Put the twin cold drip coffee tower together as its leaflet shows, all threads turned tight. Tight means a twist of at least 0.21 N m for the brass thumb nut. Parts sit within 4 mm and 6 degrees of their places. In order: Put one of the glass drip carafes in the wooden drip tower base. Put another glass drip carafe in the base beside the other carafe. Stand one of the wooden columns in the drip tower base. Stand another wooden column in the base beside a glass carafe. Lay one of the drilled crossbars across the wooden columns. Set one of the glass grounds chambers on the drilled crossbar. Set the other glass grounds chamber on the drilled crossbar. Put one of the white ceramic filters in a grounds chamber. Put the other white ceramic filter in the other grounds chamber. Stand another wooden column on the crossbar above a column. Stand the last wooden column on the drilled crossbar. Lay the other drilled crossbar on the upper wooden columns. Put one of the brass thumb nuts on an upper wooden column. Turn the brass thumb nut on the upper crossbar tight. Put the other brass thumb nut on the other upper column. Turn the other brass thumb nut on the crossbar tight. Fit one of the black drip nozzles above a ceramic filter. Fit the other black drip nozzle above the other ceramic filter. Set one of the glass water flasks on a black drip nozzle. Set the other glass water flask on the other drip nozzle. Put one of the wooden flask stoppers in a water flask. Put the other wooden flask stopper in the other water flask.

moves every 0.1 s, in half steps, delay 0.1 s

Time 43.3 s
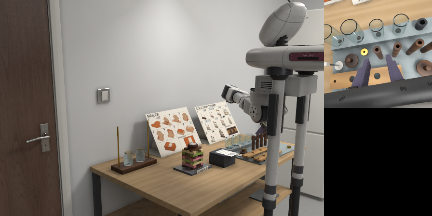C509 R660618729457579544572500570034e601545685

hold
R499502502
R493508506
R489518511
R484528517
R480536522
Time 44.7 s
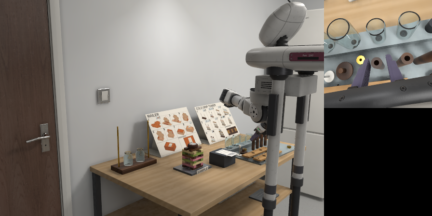C509 R654630736457579544572499570034e598551685

hold
hold
hold
hold
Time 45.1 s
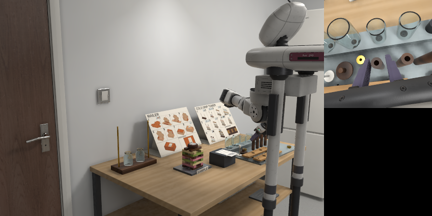C509 R654630736457579544571499570025e598551685

hold
hold
hold
R500486500
R500472500
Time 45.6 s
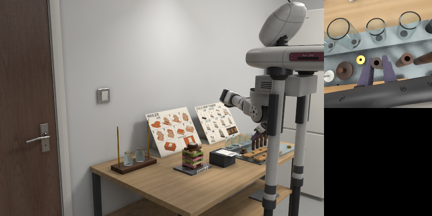C509 R654630736457579544571500570019e598551685

R500462500
R498460499
R491456496
R479450494
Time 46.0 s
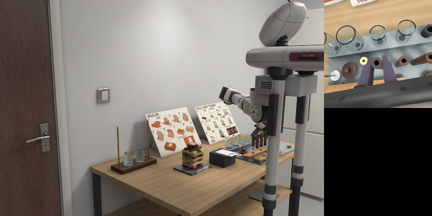C509 R654622736457579544571499570019e597547684

R457438485e450464480
R432430477
R415434470
R406442466
